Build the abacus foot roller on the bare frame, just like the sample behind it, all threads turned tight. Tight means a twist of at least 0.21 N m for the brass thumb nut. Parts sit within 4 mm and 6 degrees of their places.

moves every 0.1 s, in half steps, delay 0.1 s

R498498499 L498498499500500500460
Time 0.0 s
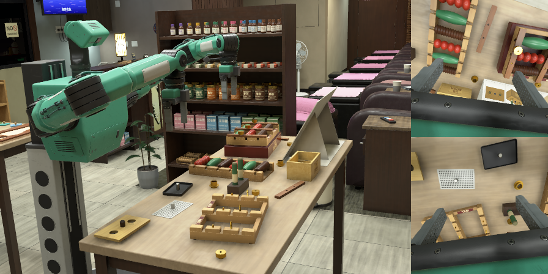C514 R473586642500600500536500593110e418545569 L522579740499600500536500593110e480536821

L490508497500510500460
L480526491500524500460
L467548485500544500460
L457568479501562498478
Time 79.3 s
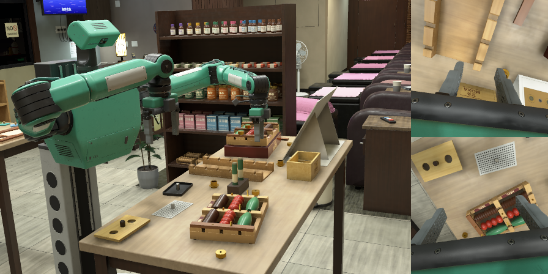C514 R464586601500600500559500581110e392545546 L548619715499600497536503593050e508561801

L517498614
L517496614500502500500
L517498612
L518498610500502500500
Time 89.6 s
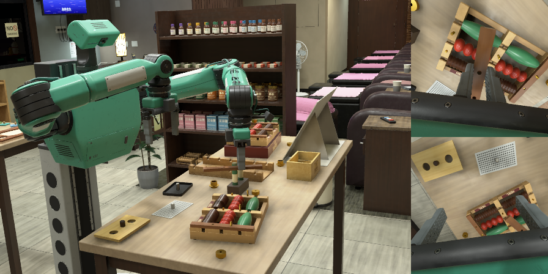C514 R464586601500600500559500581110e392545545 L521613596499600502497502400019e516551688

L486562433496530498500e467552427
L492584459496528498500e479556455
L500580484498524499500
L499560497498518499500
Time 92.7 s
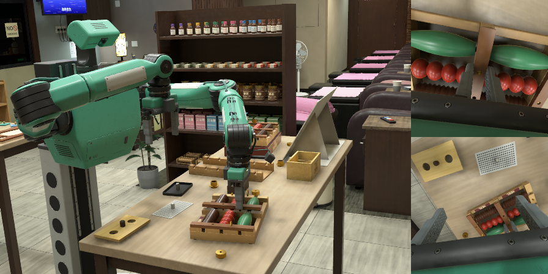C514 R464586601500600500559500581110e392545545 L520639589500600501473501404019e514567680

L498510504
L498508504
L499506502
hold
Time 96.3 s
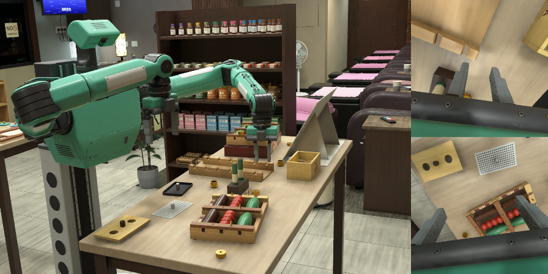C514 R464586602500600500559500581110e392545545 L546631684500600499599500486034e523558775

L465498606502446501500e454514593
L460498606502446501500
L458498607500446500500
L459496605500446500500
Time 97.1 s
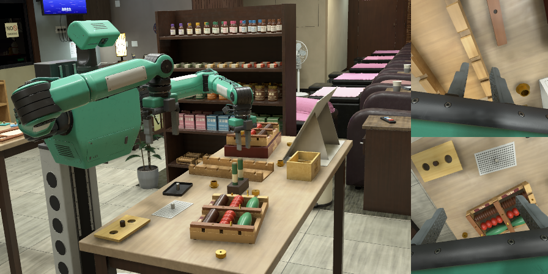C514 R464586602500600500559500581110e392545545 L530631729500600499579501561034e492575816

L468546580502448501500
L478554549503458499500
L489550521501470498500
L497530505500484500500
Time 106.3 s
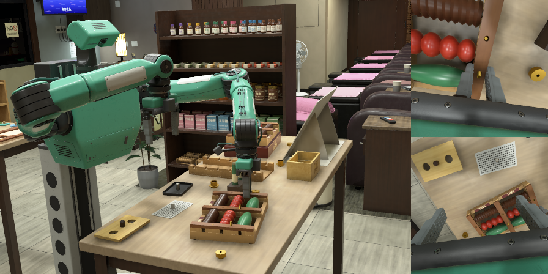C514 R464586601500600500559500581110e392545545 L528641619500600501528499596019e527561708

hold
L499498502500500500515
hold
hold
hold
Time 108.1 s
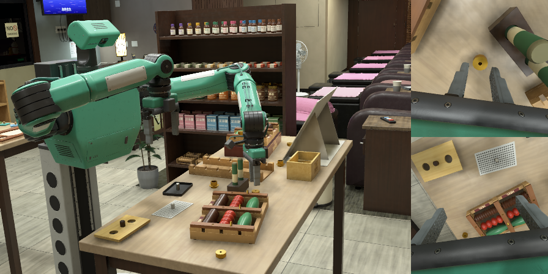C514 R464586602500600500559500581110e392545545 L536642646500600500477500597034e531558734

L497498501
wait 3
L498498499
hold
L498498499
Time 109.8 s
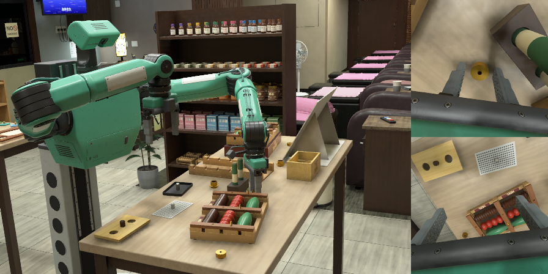C514 R464586602500600500559500581110e392545546 L537650646500600500478500598044e531563733

hold
hold
L497498501500500500460
L497498501500500500460
L497498501500500500460
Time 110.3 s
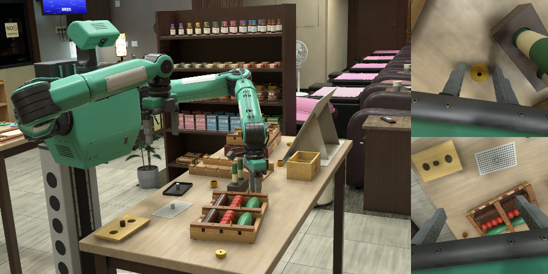C514 R464586602500600500559500581110e392545546 L537650646500600500478500598029e531563733

hold
L497484501
L498462499500494500500e498482499
L496436491500486500500e496468491
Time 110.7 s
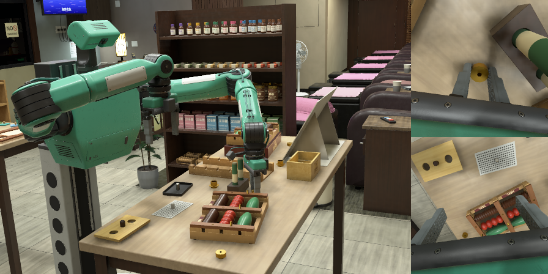C514 R464586602500600500559500581110e392545545 L537649646500600500478500598026e531561734

L491416475500478500500e493460483
L482420449500472500500e491464454
L475442420500468500500
L468470403500468500500
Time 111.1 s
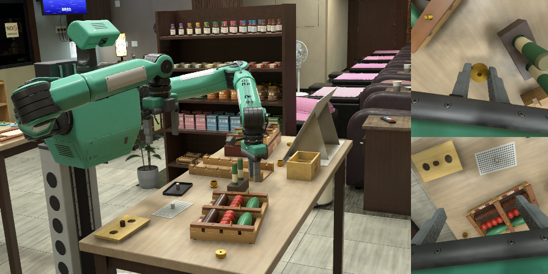C514 R464586602500600500559500581110e392545546 L535633639500600500461500592026e529553725

L467486393500468500500
L467496393500468500500e475506391
L466498395498468499500e469506390
L465498397498468499500e463510393
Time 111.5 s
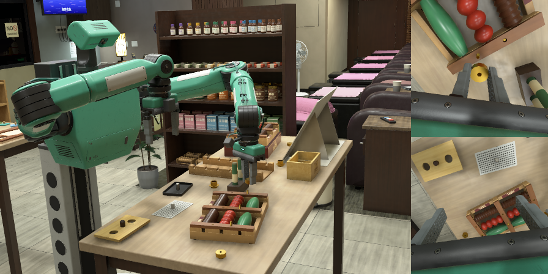C514 R464586601500600500559500581110e392545545 L528631616499600501440499580026e524554703

L467498398498468499500e457516395
L472500410500472500500e456520405
L479500429500478500500
L485502456498486499500
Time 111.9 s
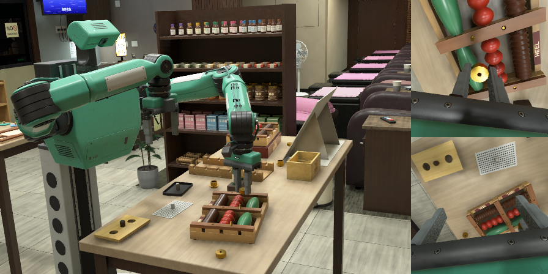C514 R464586601500600500559500581110e392545545 L522631595499600501424499565026e515557684

L493500483
hold
hold
hold
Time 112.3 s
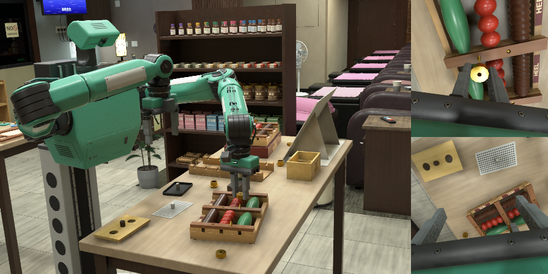C514 R464586601500600500559500581110e392545545 L521632591500600501422500562026e514557682

hold
hold
L500496504
hold
L500498504
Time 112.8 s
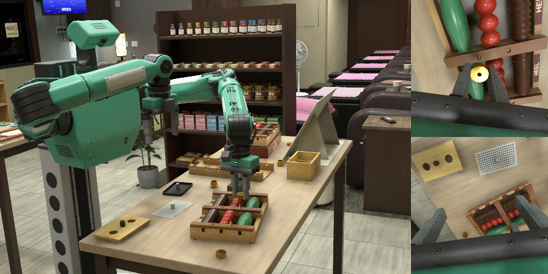C514 R464586601500600500559500581110e392545545 L521631591500600501422500562026e514557682

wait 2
L499498502
L498500499
L496504495
L494506494
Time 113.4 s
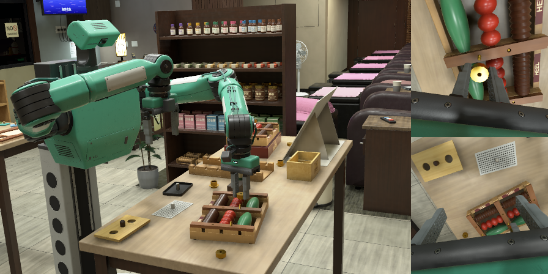C514 R464586601500600500559500581110e392545545 L521632591500600501422500562026e514558681

L494506494
L494504494
L496504495
L497506496
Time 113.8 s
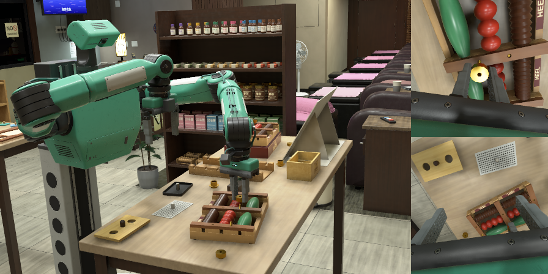C514 R464586601500600500559500581110e392545545 L520633589500600501422500562026e513559680

L498510499
L498510504
L500508504
L500508504
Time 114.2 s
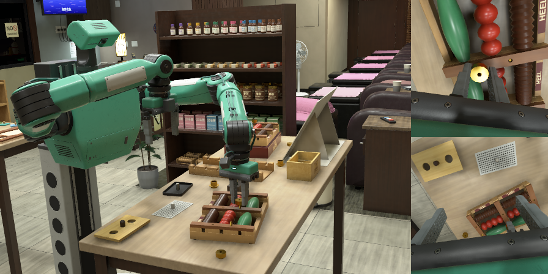C514 R464586601500600500559500581110e392545545 L520636589500600501422500562026e513561679

L499510502
L499508502
hold
hold
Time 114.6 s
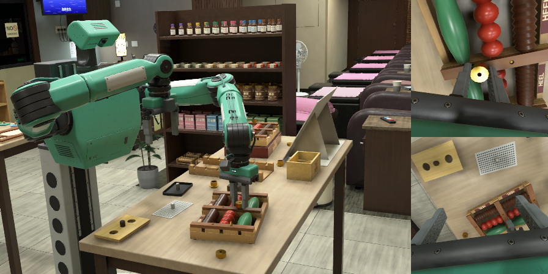C514 R464586601500600500559500581110e392545545 L520637589500600501422500562026e513562679

L499502502500544500500e497506494
L498502504500590500500
L499502502500612500500
L501502503502614501500e499520497
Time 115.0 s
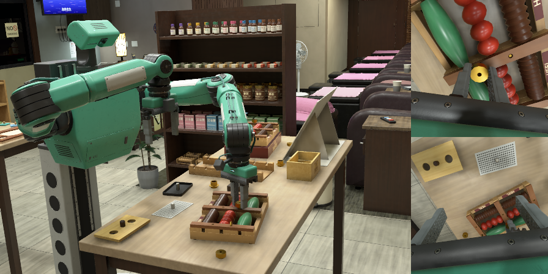C514 R464586601500600500559500581110e392545545 L520637589500600501453500588026e513563679

L501502503500614500500
L499502502500614500500e499514497
L499502502500614500500
L499502502500612500500e498510499
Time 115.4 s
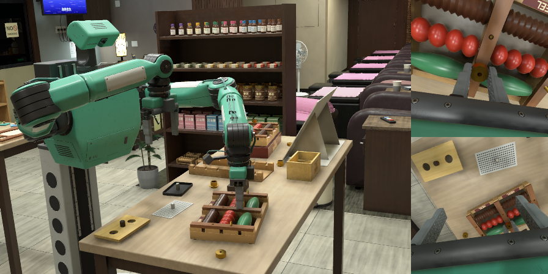C514 R464586601500600500559500581110e392545545 L520638589500600501534499594025e514565680

L498502504500614500500
L498502504500614500500
L498502504500614500500e499514497
L498502504500614500500
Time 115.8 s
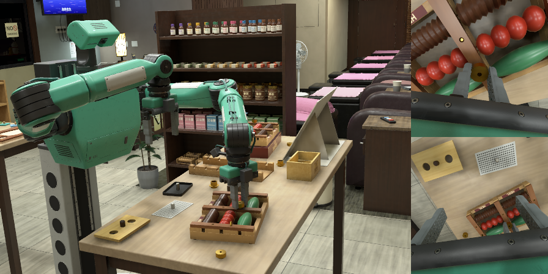C514 R464586601500600500559500581110e392545545 L520638589500600501592500540025e514567680

L498502504500614500500
L498502504500614500500e499514493
L498502504500614500500
L498502504500614500500e498510492
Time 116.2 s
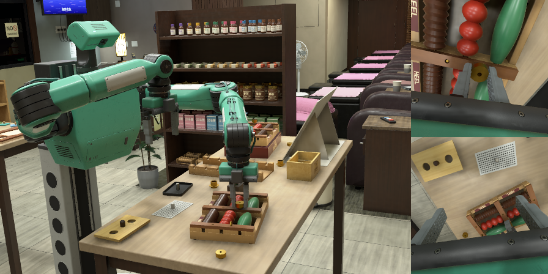C514 R464586601500600500559500581110e392545545 L520638589500600501591500459025e514569680

L500502504502614501500
L500502504500612500500e498508495
L500502504500612500500
L500502504500614500500
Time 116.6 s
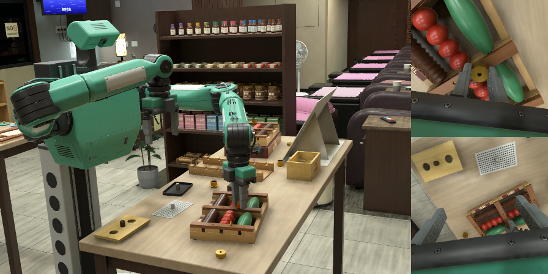C514 R464586601500600500559500581110e392545545 L520638589500600500532500405025e515570681

L500502504500614500500e498508492
L501502503500612500500
L501502503500612500500
L501502503500612500500e497512496
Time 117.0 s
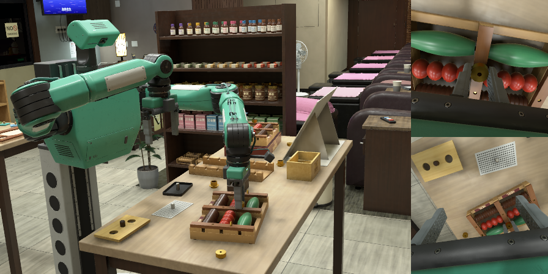C514 R464586601500600500559500581110e392545545 L520638589500600501452501412025e515571681

L500502504500612500500
L500502504500606500500
Re502502501 L500502504500568500500e497506494
hold
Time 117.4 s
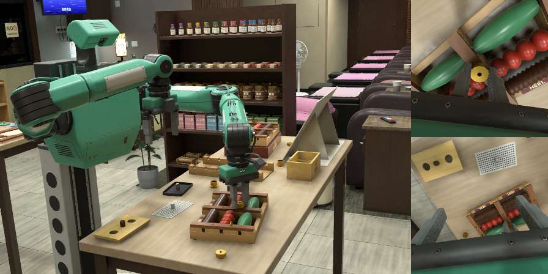C514 R464586601500600500559500581110e392545545 L520638589500600501404500471025e515572681

hold
L501502503500500500500
hold
hold
L499498502500500500500
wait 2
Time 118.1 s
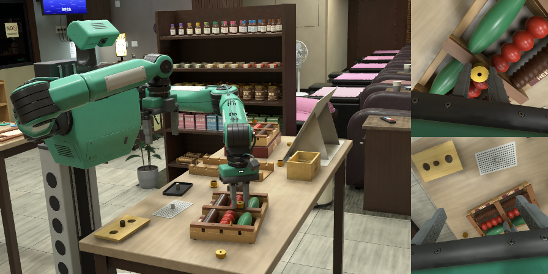C514 R464586601500600500559500581110e392545546 L520638589500600501403500476025e515572681

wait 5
L499498502500492500510
L499500502500456500509
L498502504500416500500
L500502504500396500500e497500494
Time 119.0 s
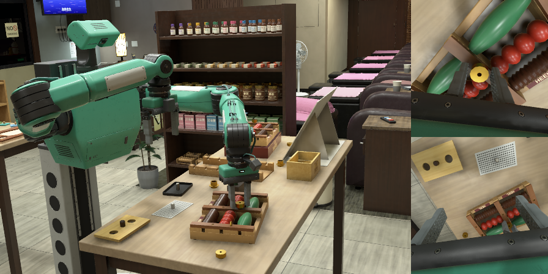C514 R464586601500600500559500581110e392545546 L520638589500600501410501456034e515572681

L500500504500394500500
L499498502498394499500
Re502504501 L499500502500392500500e497498494
L499498502500392500500
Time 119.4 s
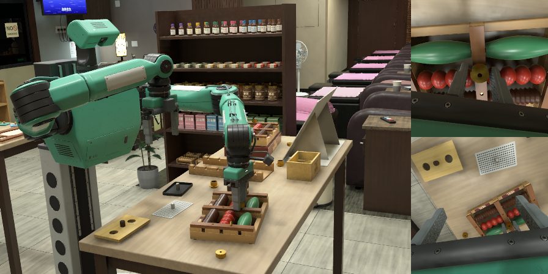C514 R464586601500600500559500581110e392544545 L520638589500600501468501405034e515571681

L499496502501394498500
L498496504500394500500e497498494
L498498504500394500500
L499498502500392500500e495496493
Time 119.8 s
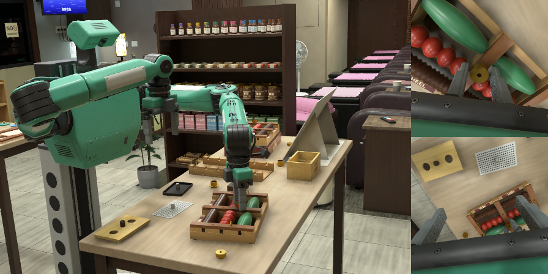C514 R464586601500600500559500581110e392544546 L520638589500600501544501410034e514570680

L499500502500392500500
L499498502500394500500
L498498504500394500500e496494495
L500498504501392498500
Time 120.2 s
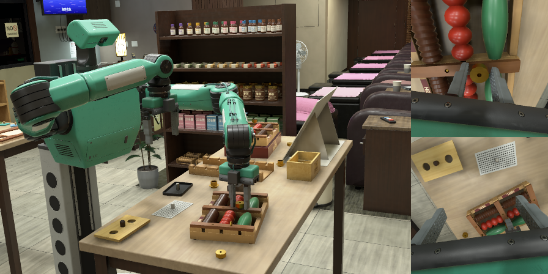C514 R464586601500600500559500581110e392544546 L520638589500600501595501468034e514569680

L499496502499394497500
L499498502498394499500e497500496
L499498502499394502500
L498498504500392500500e494494490
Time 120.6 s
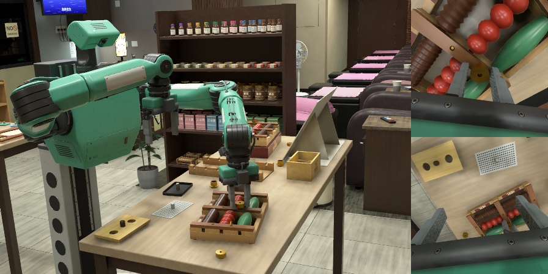C514 R464586601500600500559500581110e392544546 L520638589500600501590499544034e514567680

L498498504500394500500
L499496502498394499500
L499498502498392499500e496494495
L498498504500392500500
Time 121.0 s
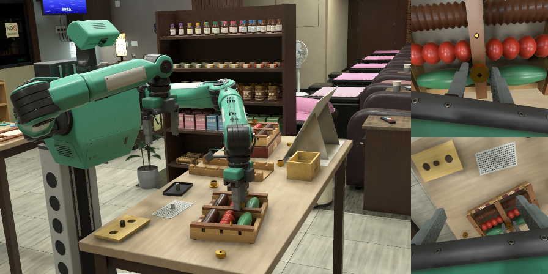C514 R464586601500600500559500581110e392544546 L520638589500600501532499595034e514565680

L498496504500394500500
L499498502500394500500e493494492
L499498502498392499500
L499498502498392499500
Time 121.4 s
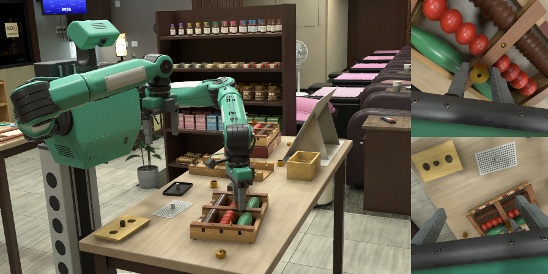C514 R464586601500600500559500581110e392544546 L520638589500600501456499590034e513563679

L501498503500400500500e494496494
L501498503500438500500
L498498504500476500500
L498498504
